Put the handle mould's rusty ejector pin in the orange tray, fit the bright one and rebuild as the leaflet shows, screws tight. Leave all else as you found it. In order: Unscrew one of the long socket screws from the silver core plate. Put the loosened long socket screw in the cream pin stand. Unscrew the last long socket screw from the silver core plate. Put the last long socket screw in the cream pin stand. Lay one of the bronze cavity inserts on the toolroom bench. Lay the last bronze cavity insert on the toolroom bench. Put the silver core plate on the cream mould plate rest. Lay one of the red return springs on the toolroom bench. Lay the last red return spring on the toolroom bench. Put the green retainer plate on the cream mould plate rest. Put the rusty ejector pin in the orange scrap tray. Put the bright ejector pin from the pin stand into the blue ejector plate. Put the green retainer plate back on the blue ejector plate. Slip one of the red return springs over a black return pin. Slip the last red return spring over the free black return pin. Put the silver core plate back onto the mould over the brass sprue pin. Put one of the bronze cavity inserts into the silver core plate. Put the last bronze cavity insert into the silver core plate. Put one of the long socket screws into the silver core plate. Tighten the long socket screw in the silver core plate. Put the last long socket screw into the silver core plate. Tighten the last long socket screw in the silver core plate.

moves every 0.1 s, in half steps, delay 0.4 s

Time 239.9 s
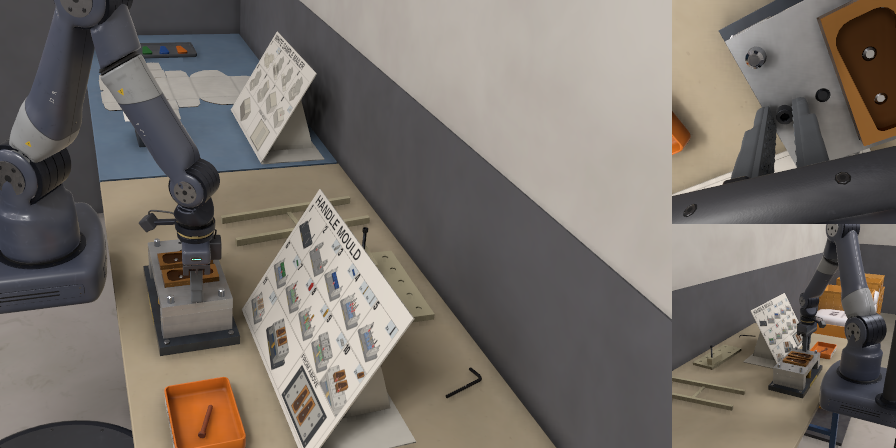C530 R450704523500600499471501596016e410571535

R500498500501390502500
R500498500500390500500
R499500498500390500500
R499500498500390500500
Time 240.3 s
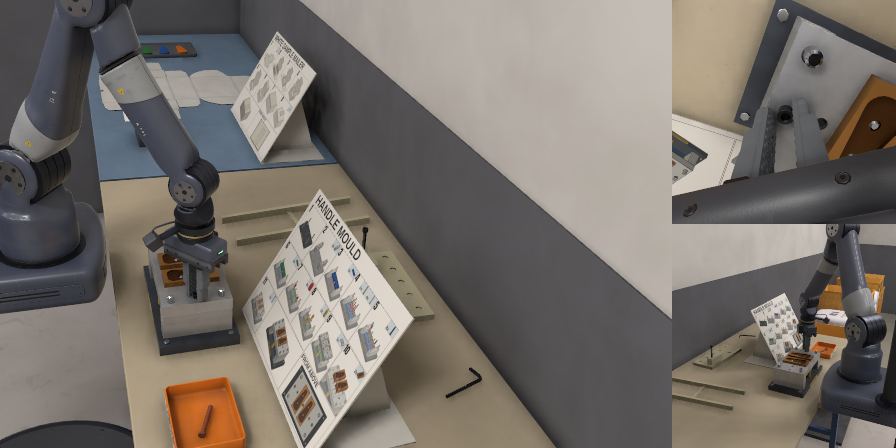C530 R450704524500600499410501543016e410570535

R500500500501390502500
R498498501501390502500
R500498500500390500500
R499500498500390500500
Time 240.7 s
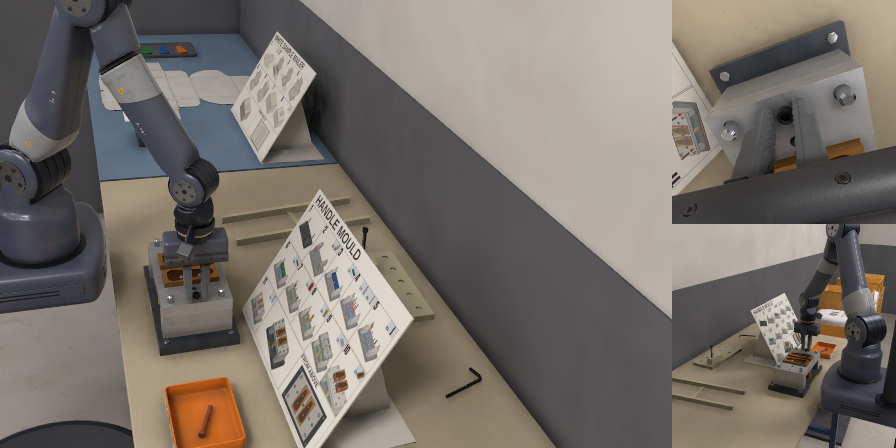C530 R450704524500600499408500462016e410570535

R498500501500390500500
R498500501500390500500
R500498500500390500500
R499498498501390502500
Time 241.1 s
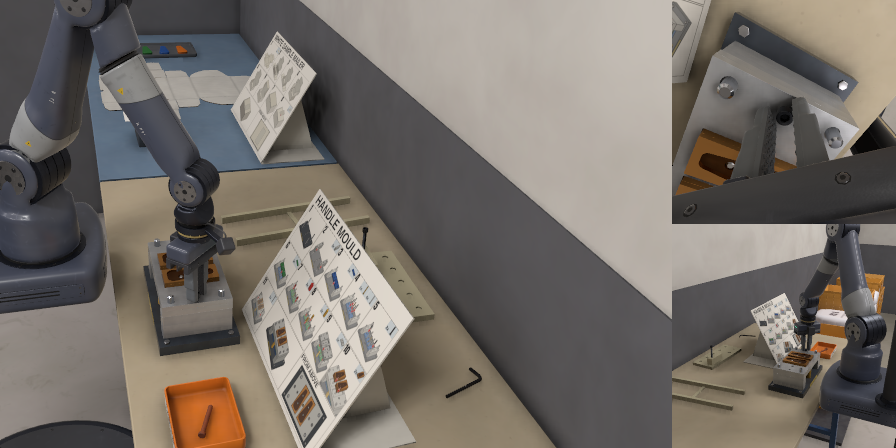C530 R450703524500600499466499406016e410570535

R500500500501390502500
R500500500500390500500
R500500500500390500500
R499498498500390500500
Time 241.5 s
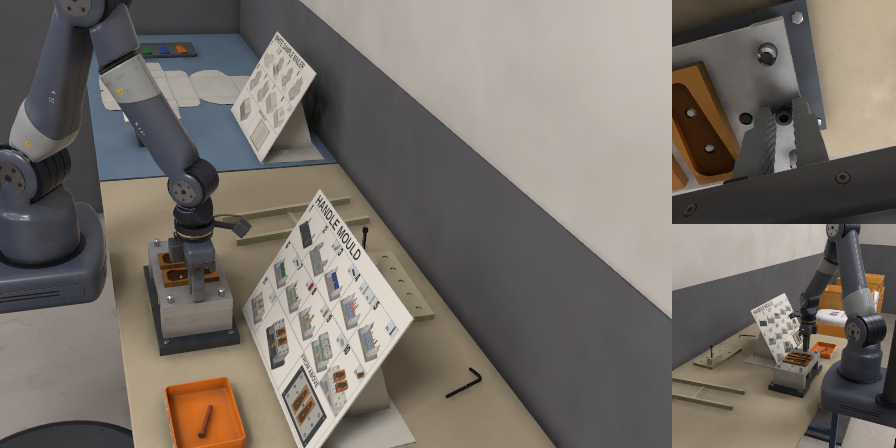C530 R450703524500600500547499412016e410570535

R500498500500390500500
R498500501500390500500
R498500501500390500500
R500500500500392500500
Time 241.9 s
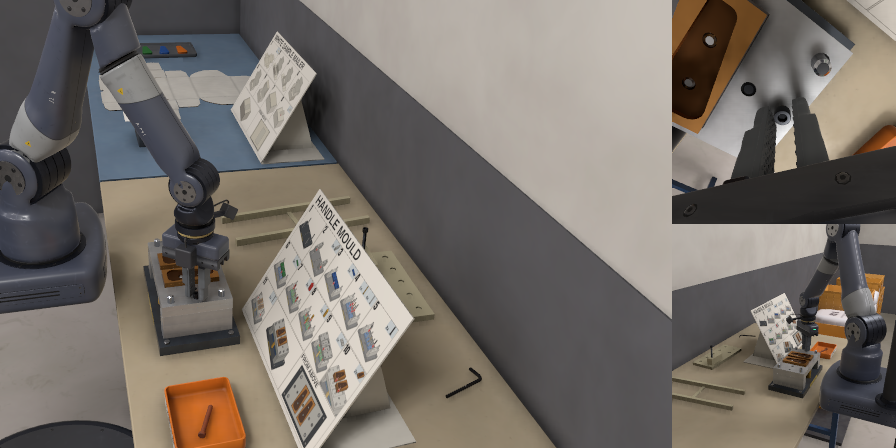C530 R450703524500600500597500476016e410570535

R500498500500398500500
R499498498500436500500
R499500498500476500500
hold
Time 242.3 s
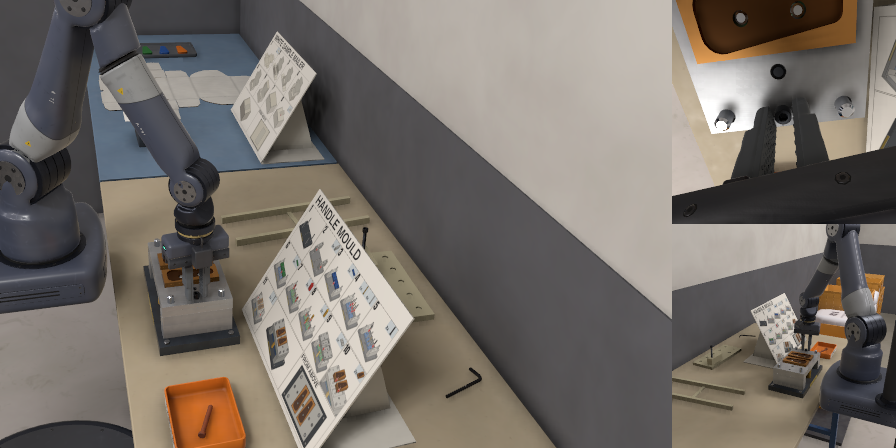C530 R450703524500600500582500557016e410570535

hold
R498498501500548500483
R498498501500594500500
R500500500499610498500
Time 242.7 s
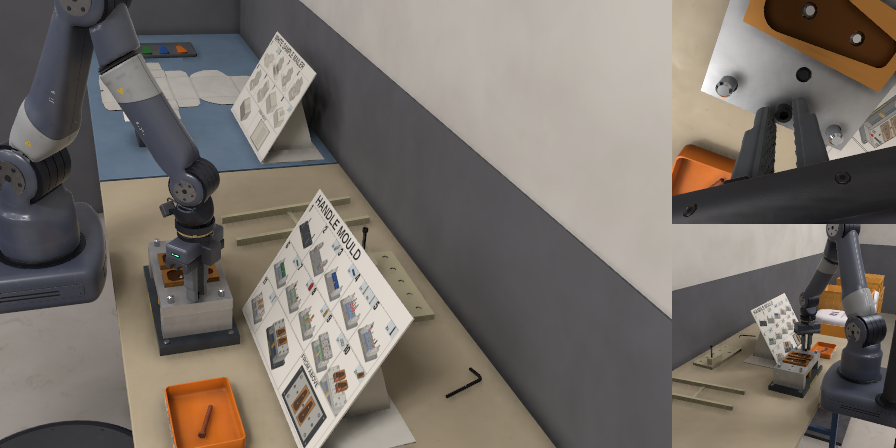C530 R450703523500600499545501589016e410570535

R500500500499610498500
R500500500500610500500
R501500502502610499500
R501500502499610498500
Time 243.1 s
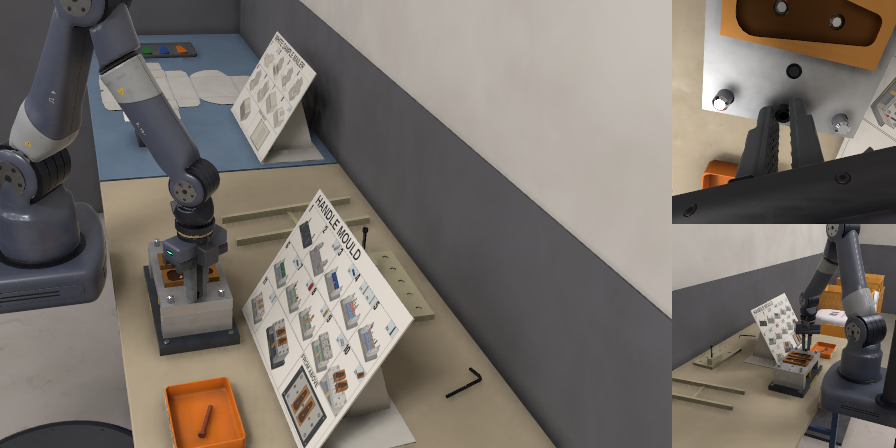C530 R450703523500600499573501568012e410570535

R501500502499610498500
R503500501501608497500
R503500501501610497500
R503500501499612498500
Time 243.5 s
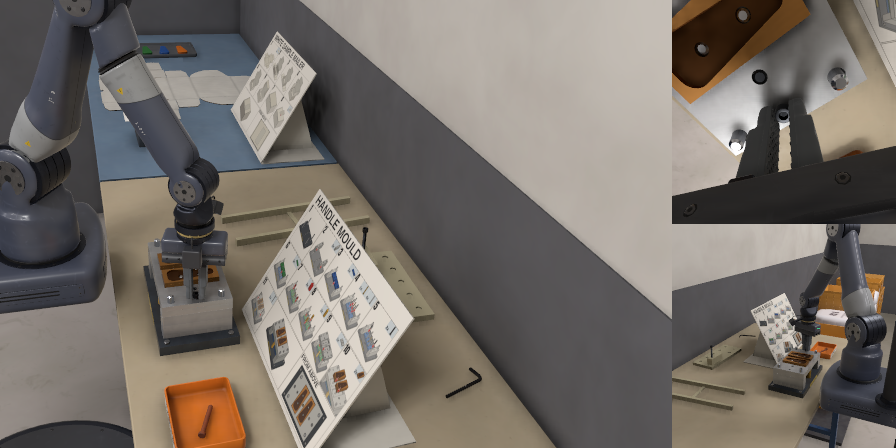C530 R450703523500600499600500491011e410570535

R503500501499610498500
R504500500501610497500
R504500500501610497500
R504500498499612498500
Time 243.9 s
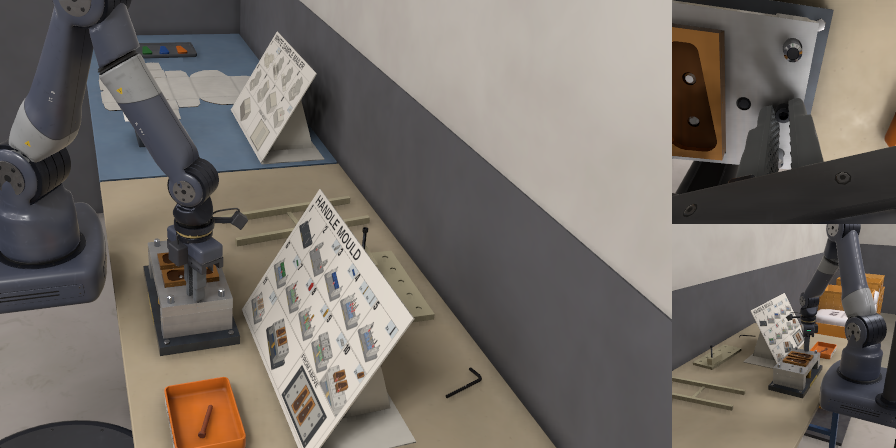C530 R449703523500600499561500420011e410570535

R504500498499610498500
R504500498499610498500
R504500498499610498500
R503500497499610498500
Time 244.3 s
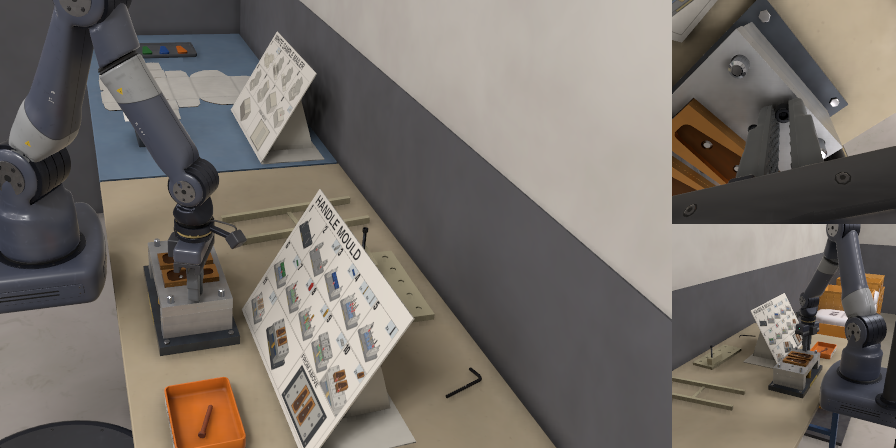C530 R449703524499600500482500402011e410570535

R503500497497610499500
R503500497497610499500
R501500497499612498500
R501500497499610498500
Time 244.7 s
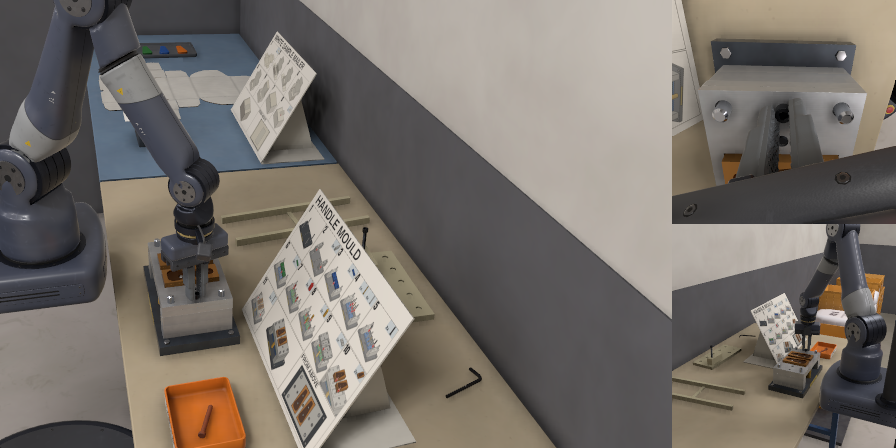C530 R449704524499600500415499448011e410570535

R501500497497610499500
R501500497497610499500
R501500497499608498500
R499500498499610498500
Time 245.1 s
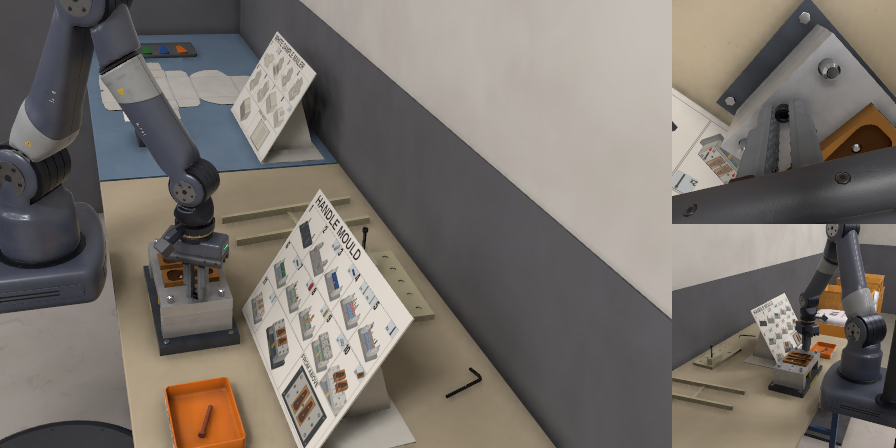C530 R450704524500600500408500539011e410570535

R499500498499596498514
R499500498500518500506
R499500498498434501500
R500498500498396501500
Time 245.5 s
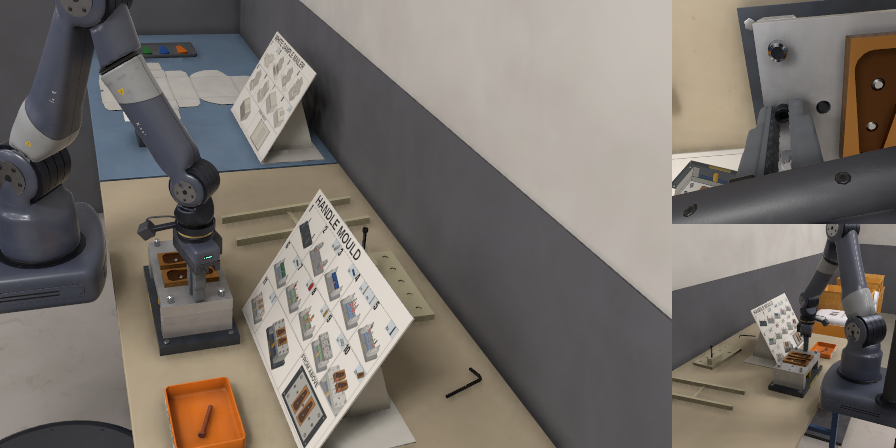C530 R450704524500600500457500590011e410570535

R498498501500390500500
R498500501500390500500
R499500498500390500500
R500500500501390502500
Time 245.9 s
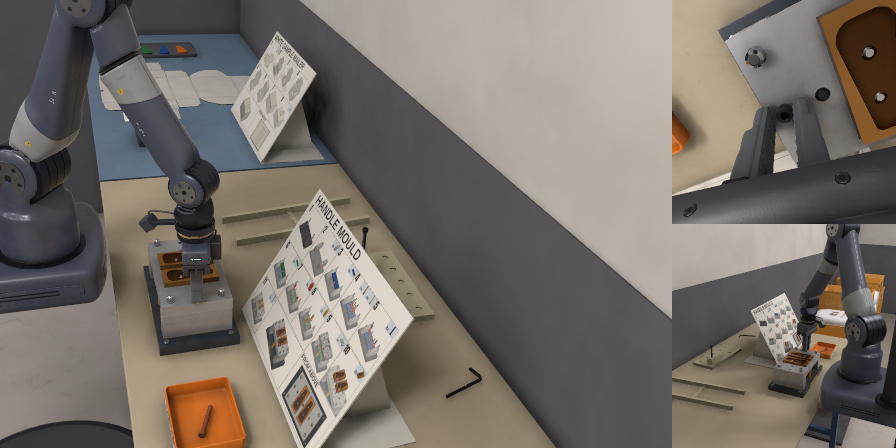C530 R450704523500600499471500596017e410570535

R500500500501390502500
R500500500500390500500
R499498498500390500500
R497498499500390500500
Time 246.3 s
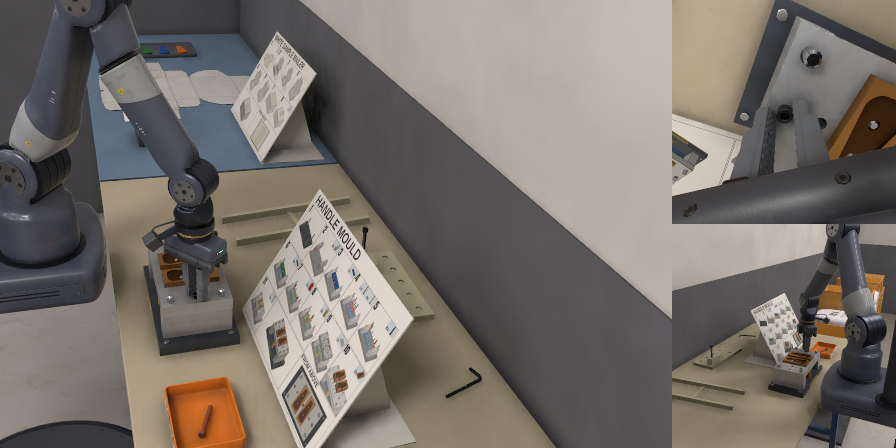C530 R450704523500600499410501543017e410570535

R498500501500390500500
R500500500501390502500
R500500500501390502500
R500500500500390500500
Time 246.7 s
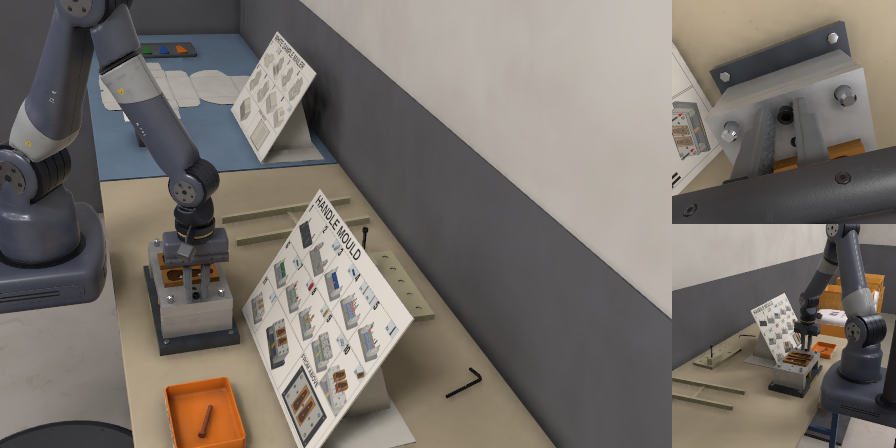C530 R450704523500600499408500462017e410570535

R498500501500390500500
R500498500500390500500
R500498500500390500500
R499500498500390500500
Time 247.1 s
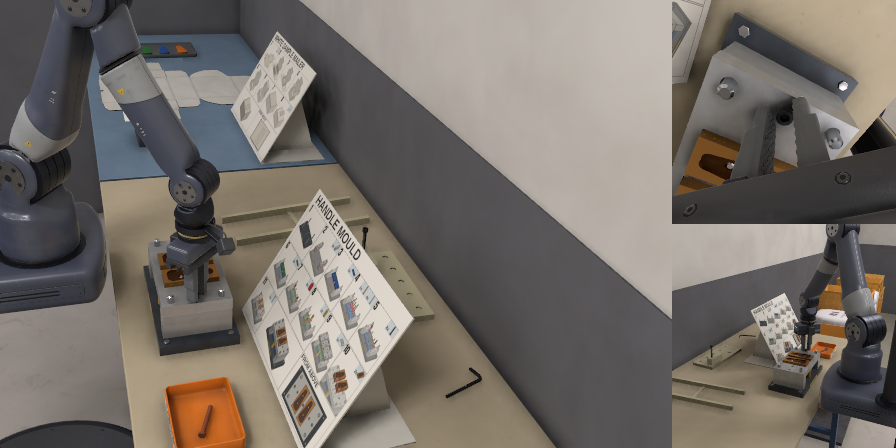C530 R450704523500600500466500406017e410570535

R497500499500390500500
R498500501500392500500
R500500500498390501500
R500500500498388501500
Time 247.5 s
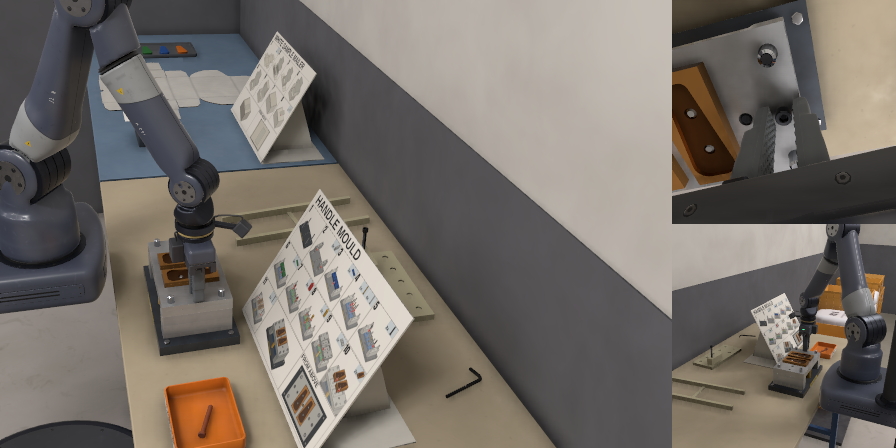C530 R450703524500600500557500418017e410570535

R500498500500390500500
R500498500501390502500
R499500498501392502500
R499500498500390500500
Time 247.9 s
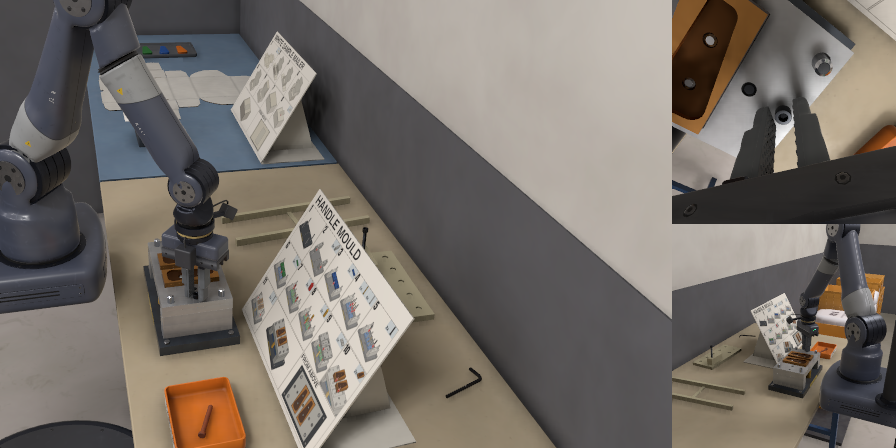C530 R450704523500600499597500477017e410570535

R500500500500396500500
R498500501500434500500
hold
hold
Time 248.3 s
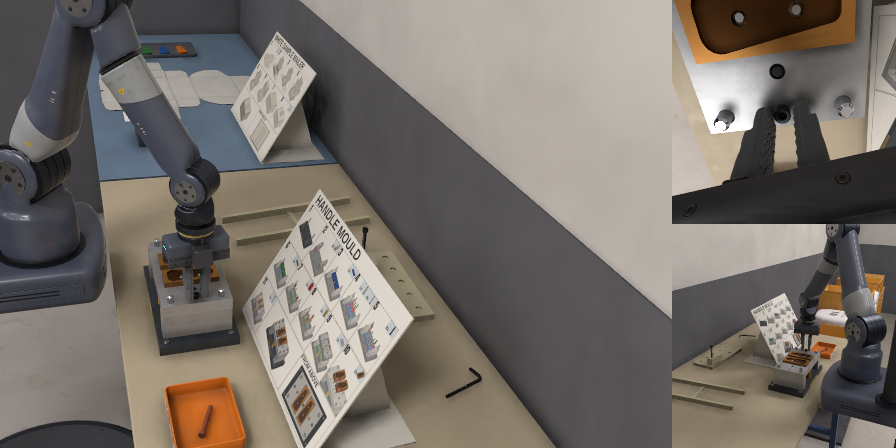C530 R450704523499600500583501556017e410571535

R500498500500500500500
hold
R500500500500508500483
R500500500500548500500
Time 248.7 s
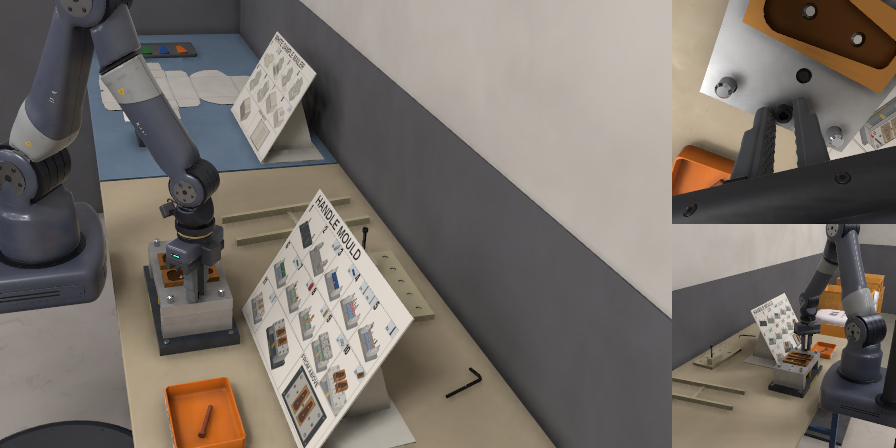C530 R450704523500600499546501589017e410570535

R500500500500588500500
R500500500499606498500
R500500500499610498500
R500500500500610500500
R501500502501610497500
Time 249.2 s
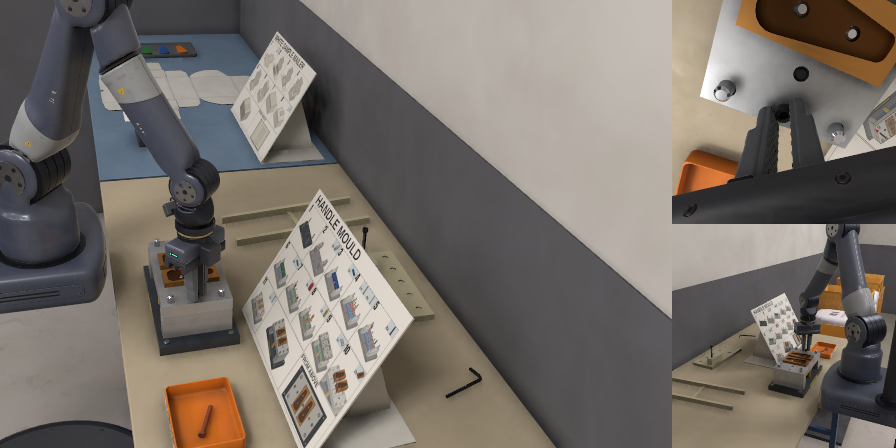C530 R450704523500600499566501575012e410570535

R501500502499610498500
R501500502500608500500
R503500501501610497500
R503500501501610497500
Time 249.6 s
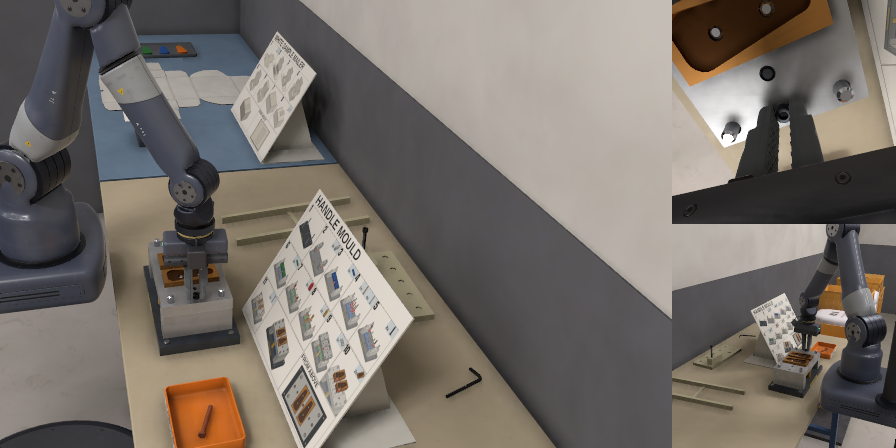C530 R450704523500600499600500502012e410570535

R503500501499610498500
R503500501499610498500
R504500500499610498500
R504500498499610498500
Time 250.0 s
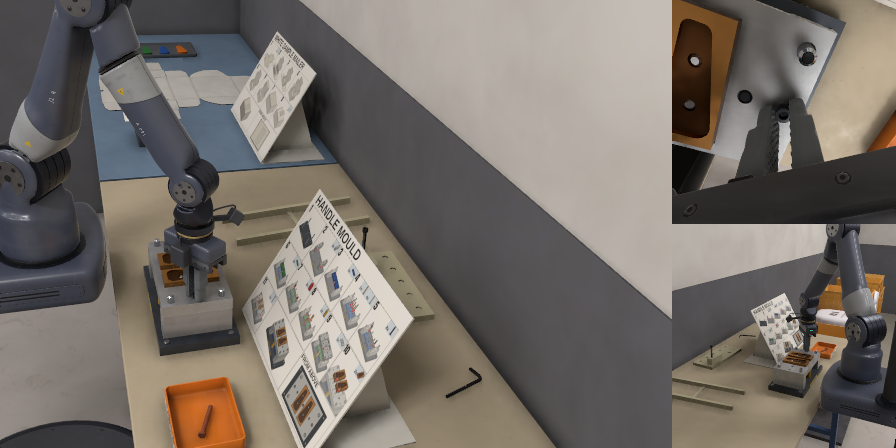C530 R449704523500600499575500434012e410570535

R504500498499608498500
R504500498499610498500
R504500498499610498500
R504500498499610498500
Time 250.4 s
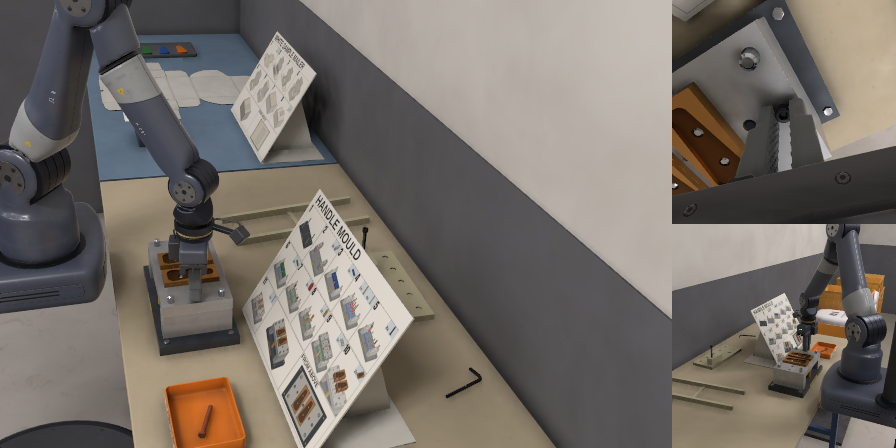C530 R449704524499600499501499400012e410570535

R503500497499612498500
R503500497497612499500
R503500497497610499500
R501500497499608498500
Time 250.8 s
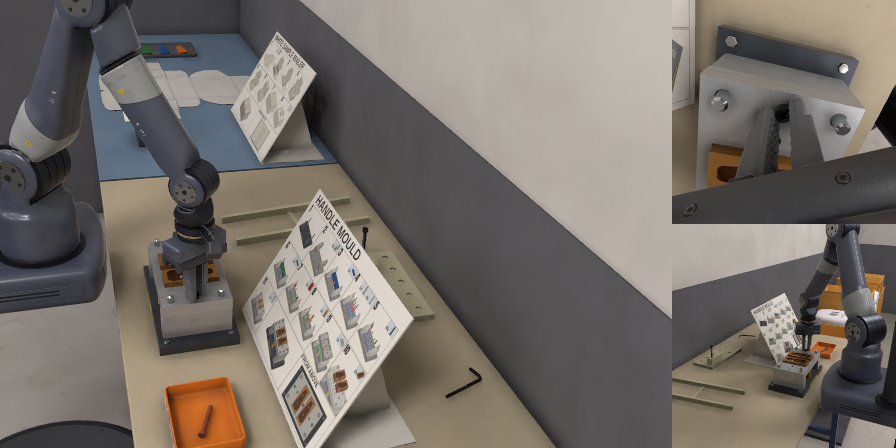C530 R449704524499600500427499431012e410571535

R501500497499610498500
R501500497497612499500
R501500497497610499500
R501500497499610498500
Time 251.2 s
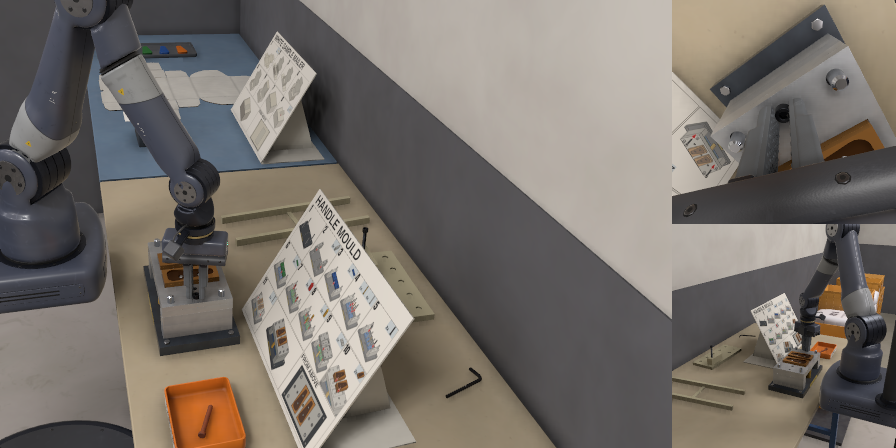C530 R450704524499600500400499508012e411571535

R499500498499612498500
R499500498497596499514
R499500498498516501505
R499500498500434500500
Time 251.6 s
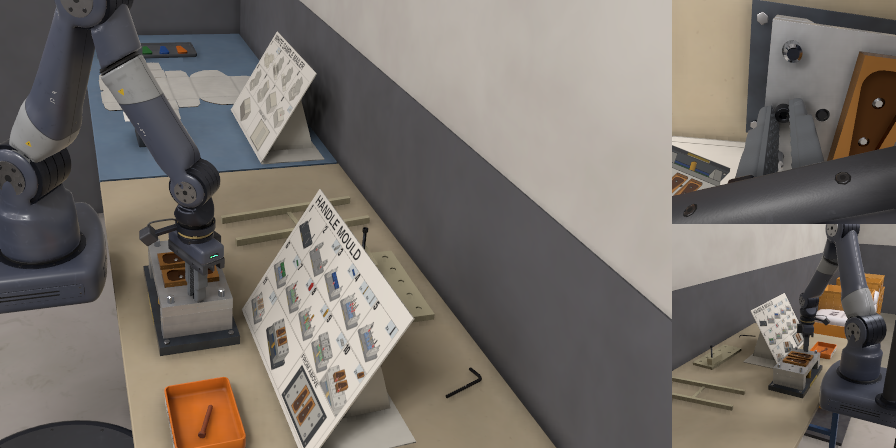C530 R450704524499600500439500579012e411571535

R499500498500396500500
R499500498500388500500
R499500498500388500500
R499500498500388500500
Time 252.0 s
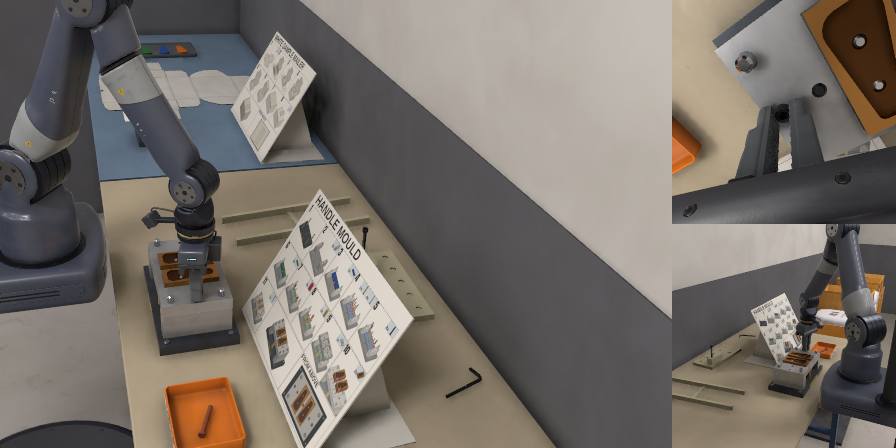C530 R450704524500600500489500599012e410571535

R500500500500390500500
R498500501500390500500
R498500501500388500500
R500498500500390500500
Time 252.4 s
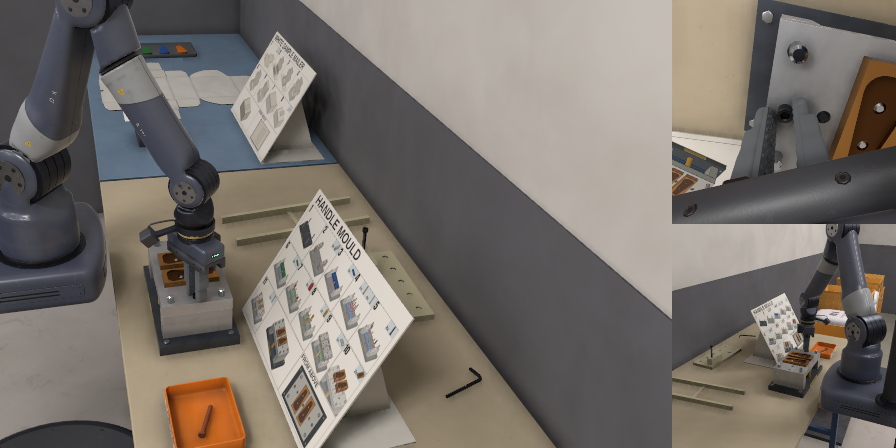C530 R450704523500600500421500561017e410571535

R500498500500392500500
R500500500500390500500
R499500498501390502500
R499500498499390503500
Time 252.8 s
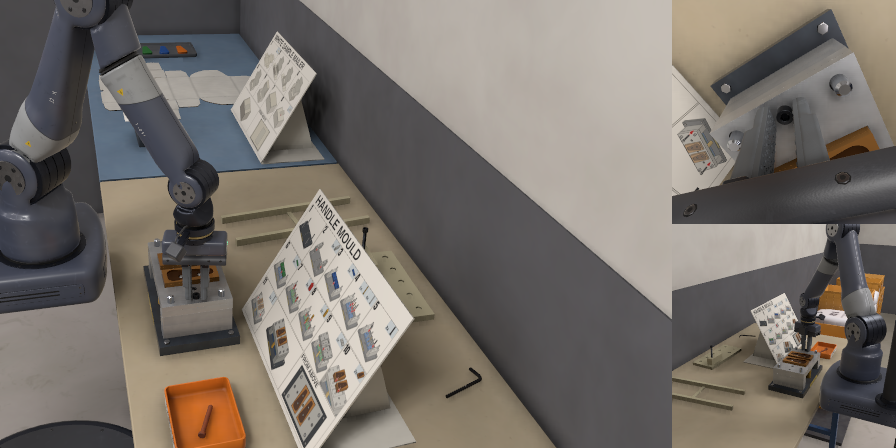C530 R450704524500600500402500481017e410571535

R498500501500390500500
R498500501500392500500
R499498498500390500500
R500498500500390500500
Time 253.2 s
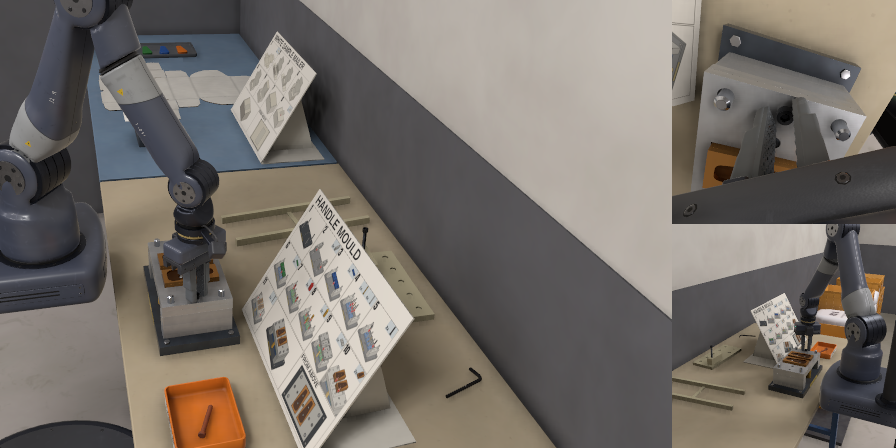C530 R450704523500600500457500410017e411571535

R500500500500390500500
R500500500500390500500
R500500500500390500500
R498500501500392500500
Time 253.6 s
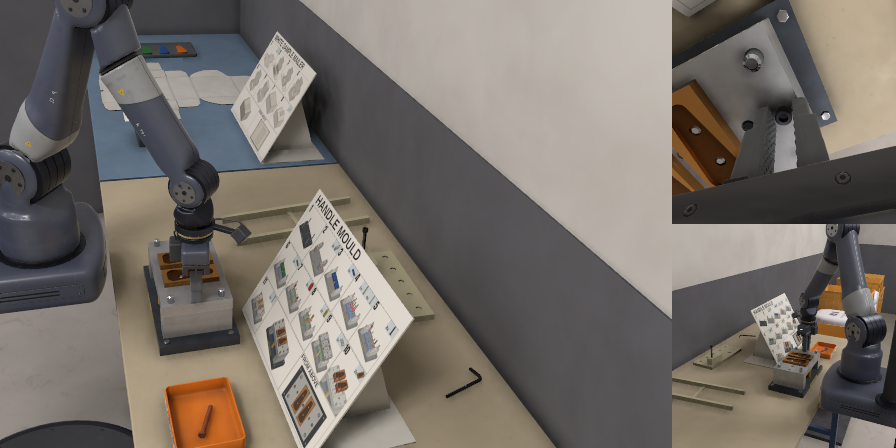C530 R450704523500600500529500404017e410571535

R498500501500390500500
R499498498500390500500
R499498498500390500500
R500500500500390500500
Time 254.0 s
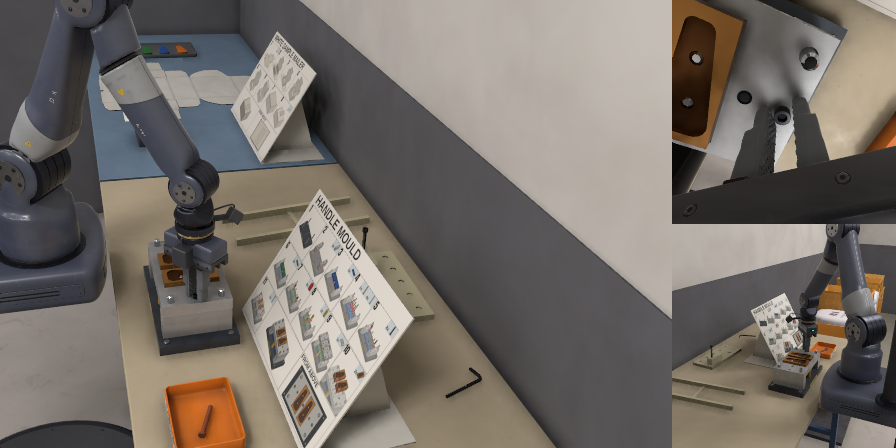C530 R450704523500600500590500457017e410571535

R500500500498390501500
R500500500498398501500
R498500501500436500500
R498500501500476500500
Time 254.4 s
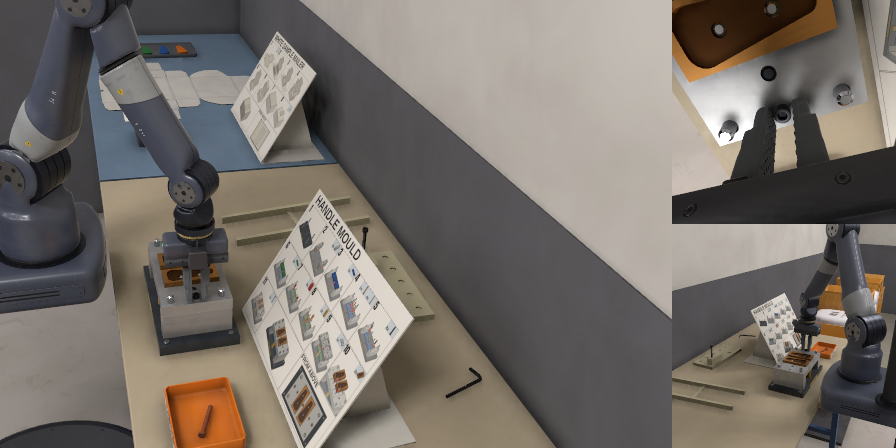C530 R450704523500600500588500547017e410571535

R499498498
hold
R500500500502510499483
R500500500502548499500
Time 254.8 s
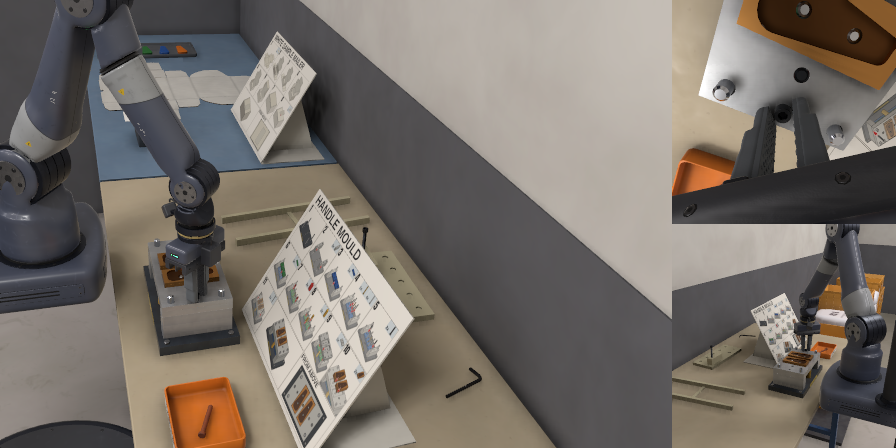C530 R450704524500600499546501589017e410571535

R500500500500588500500
R498500501500606500500
R500500500500610500500
R500500500500610500500
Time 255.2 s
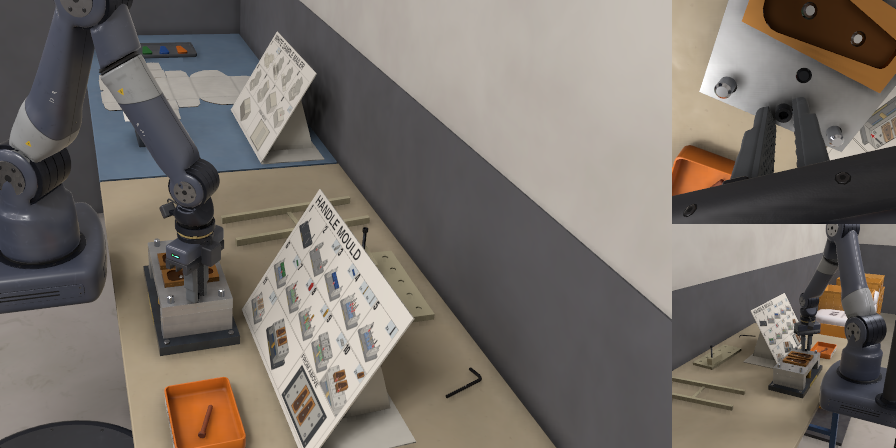C530 R450704523500600500548500588017e410571535

R501500502500610500500
R501500502499610498500
R501500502499610498500
R503500501500612500500
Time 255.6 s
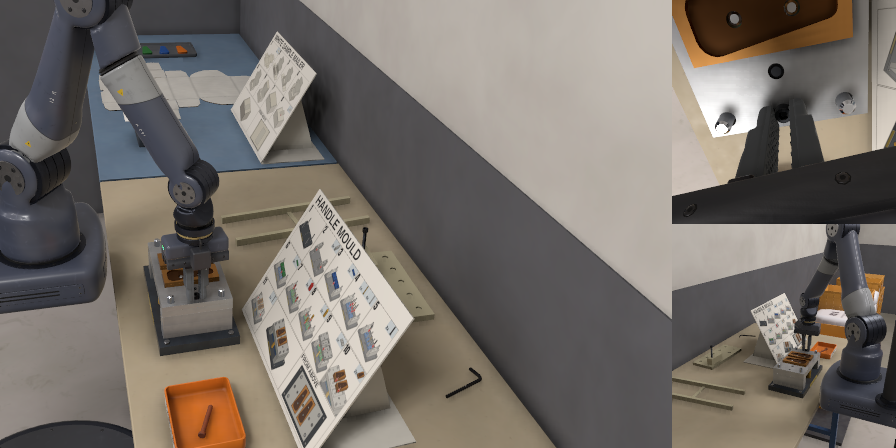C530 R450704523500600500597500523012e410571535

R503500501500610500500
R503500501499610498500
R503500501499610498500
R504500500499610498500
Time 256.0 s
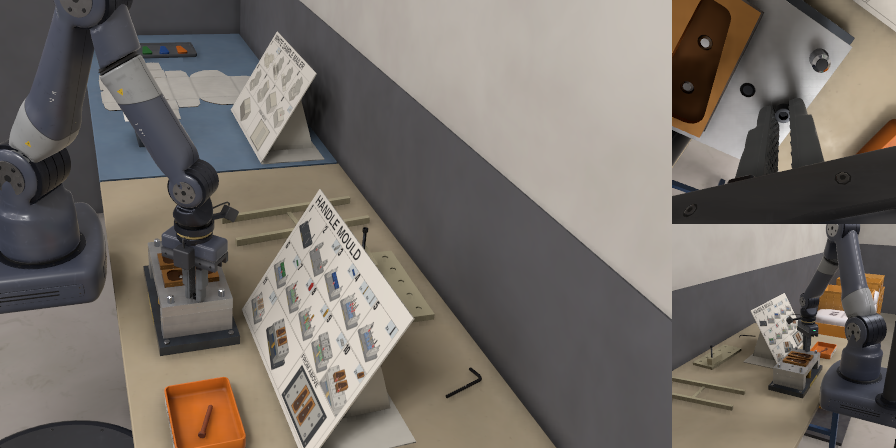C530 R449704523500600499582500443012e411571535

R504500500499610498500
R504500498499610498500
R504500498498608496500
R504500498498610496500
